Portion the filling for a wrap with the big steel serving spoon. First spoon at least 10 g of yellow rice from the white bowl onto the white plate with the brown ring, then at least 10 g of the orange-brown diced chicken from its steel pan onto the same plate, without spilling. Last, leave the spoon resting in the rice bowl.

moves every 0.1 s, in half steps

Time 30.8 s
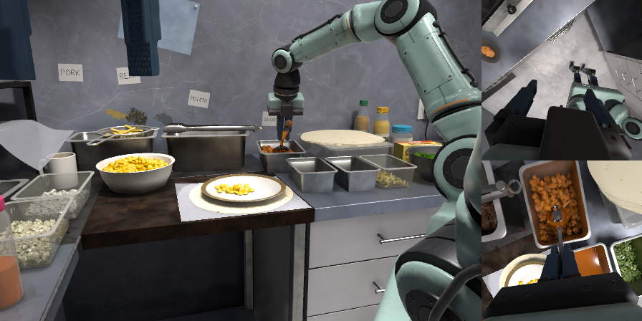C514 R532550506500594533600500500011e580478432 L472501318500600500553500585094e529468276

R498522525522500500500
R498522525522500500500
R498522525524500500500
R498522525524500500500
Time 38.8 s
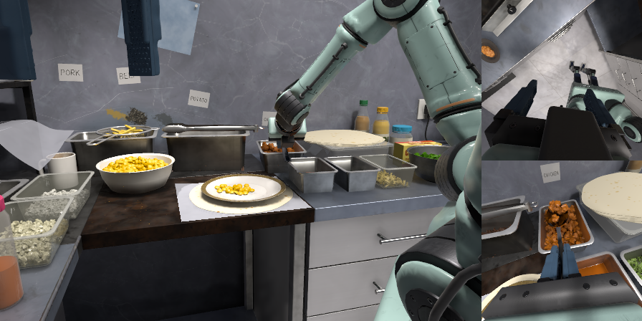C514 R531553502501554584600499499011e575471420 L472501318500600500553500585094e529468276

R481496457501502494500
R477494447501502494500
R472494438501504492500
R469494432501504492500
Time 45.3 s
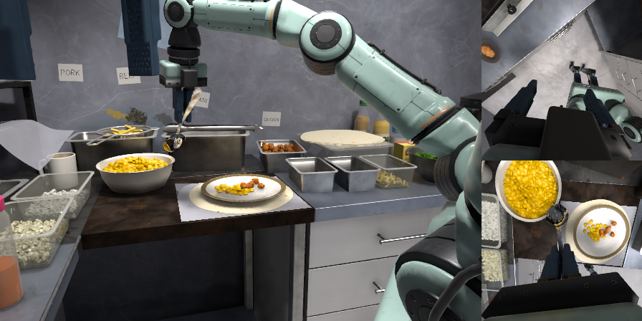C514 R466529456489597520587500549011e539490417 L472501318500600500553500585094e529468276

R443534536525474518500
R443540538525474518500
R442544542525474518500
R444548543524476520500
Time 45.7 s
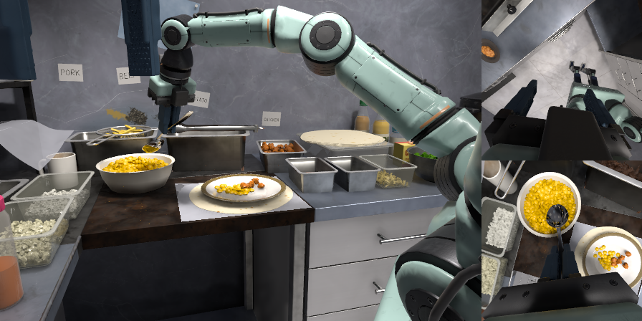C514 R454537463474591533578500563011e540491418 L472501318500600500553500585094e529468276

R446550543522478521500
R455552538519480519500
R465556532517484519500
R477558522515490518500
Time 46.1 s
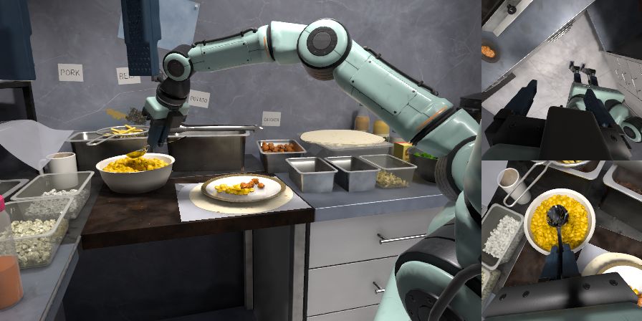C514 R445547470458582539568500573011e540493421 L472501318500600500553500585094e529468276

R486558512515496516500
R495552505510500513500
R498542502508500509500
R500528502505500507500
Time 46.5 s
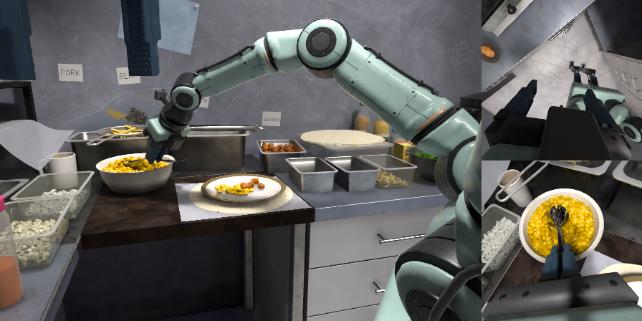C514 R443556472450574545567500574011e540492420 L472501318500600500553500585094e529468276

R500520502
hold
hold
hold
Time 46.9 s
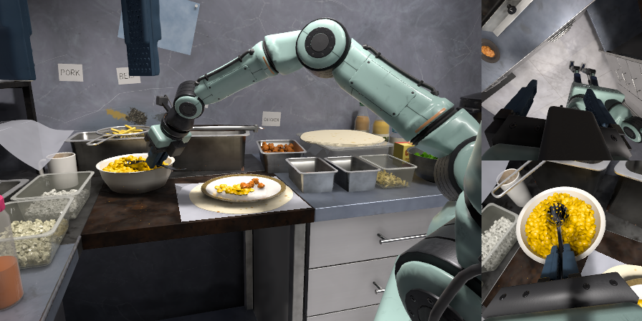C514 R443559472449573546567500574011e539492419 L472501318500600500553500585094e529468276

R500500500500500500500
hold
hold
R500500500500500500520
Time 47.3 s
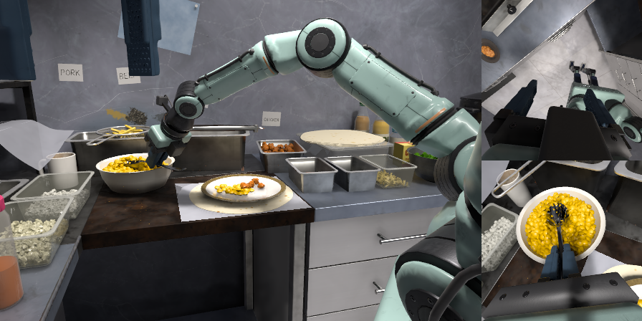C514 R443559472449573546567500574011e539492419 L472501318500600500553500585094e529468276

hold
hold
hold
hold
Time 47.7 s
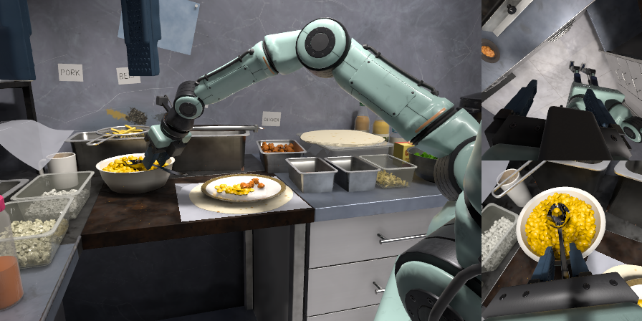C514 R443559472449573546567500574031e539492419 L472501318500600500553500585094e529468276

R502488498
R505472495
R511448490
R514428488500500500540
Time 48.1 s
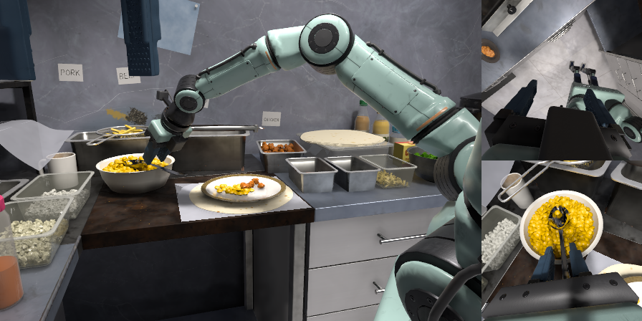C514 R444554471449573546567500574031e541490419 L472501318500600500553500585094e529468276

R518410483500500500540
R519398483500500498540
R519398483500500498533
R518404485
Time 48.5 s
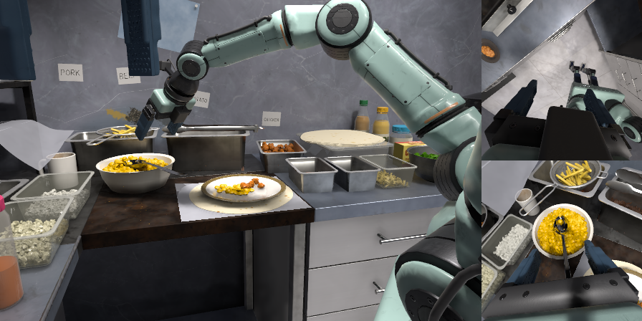C514 R448536468449573546567500574094e548483417 L472501318500600500553500585094e529468276

R514422486500500500500
R511442490
R507468493
R504486497
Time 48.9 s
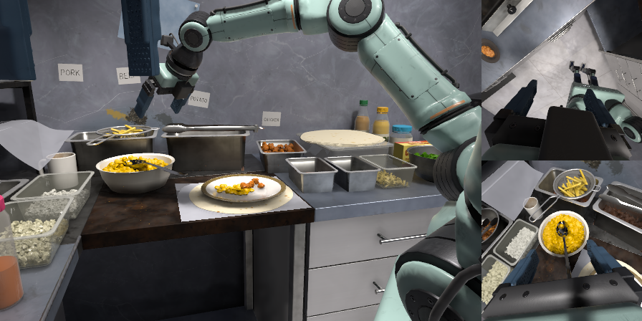C514 R450524466449573546567500574093e551480416 L472501318500600500553500585094e529468276

hold
hold
hold
hold
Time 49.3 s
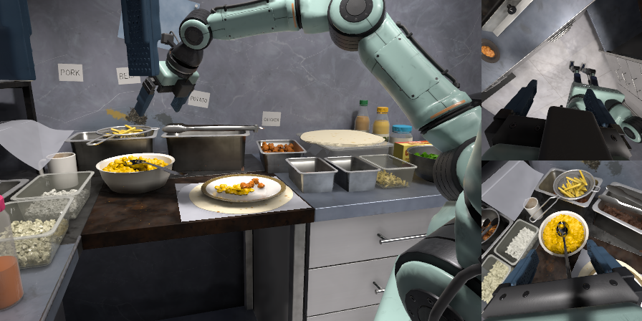C514 R450523466449573546567500574093e551480416 L472501318500600500553500585094e529468276

hold
hold
hold
hold
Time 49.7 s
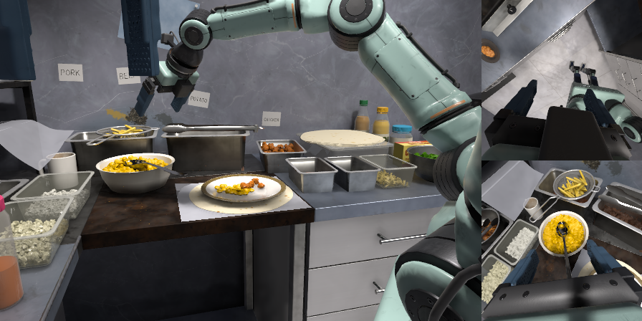C514 R450523466449573546567500574093e551480416 L472501318500600500553500585094e529468276

hold
hold
hold
hold
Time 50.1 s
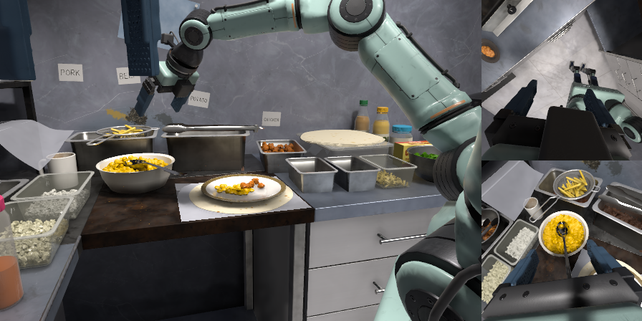C514 R450523466449573546567500574093e551480416 L472501318500600500553500585094e529468276

hold
hold
hold
hold
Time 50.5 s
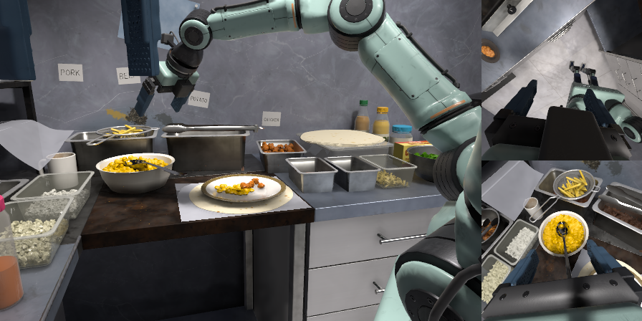C514 R450523466449573546567500574093e551480416 L472501318500600500553500585094e529468276

hold
hold
